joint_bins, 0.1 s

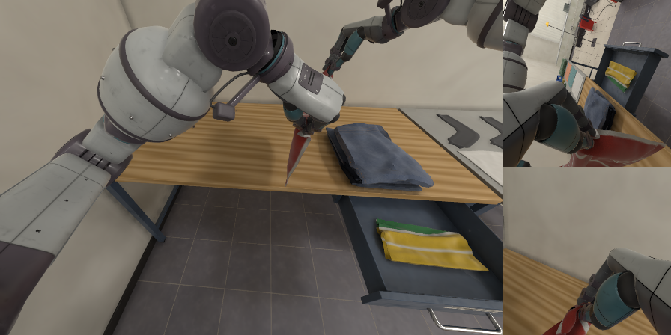R joints -28 131 64 89 102 -33 35, 906 -204 1165, 17 40 -90, 96 15 24, 0, tips 20 44 154, 31 61 154, 6 63 156. L joints 102 28 -48 130 70 -82 -24, 583 -84 1125, 60 -12 -79, 19 98 0, 0, tips 19 -52 154, 30 -64 155, 5 -64 155. Torso joints 377. Base. Head 5 45. Camera 235 7 1329, 70 6 -71, 9 -100 0

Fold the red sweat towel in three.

127 129 129 127 129 129 127 0 128 128 128 128 128 128 128 128 128 128 127 127 128 125 127 131 0 128 128 128 128 128 128 128 128 128 128 128 128 128 128 128
